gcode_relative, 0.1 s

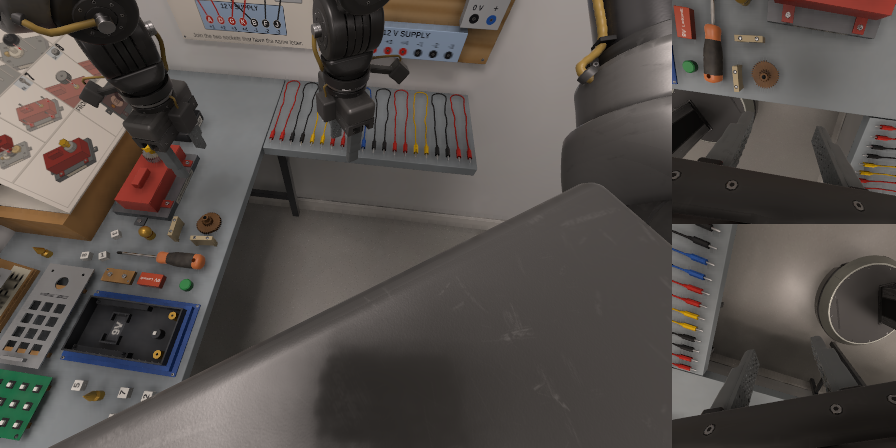R 462 -218 980, 0 0 -100, -100 0 0, 57. L 560 52 978, -1 0 -100, 78 -62 -1, 63. Base. Camera 109 -28 1388, 43 -21 -88, -44 -90 0

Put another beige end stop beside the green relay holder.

M100 (base) 0.2 0.0 2.7
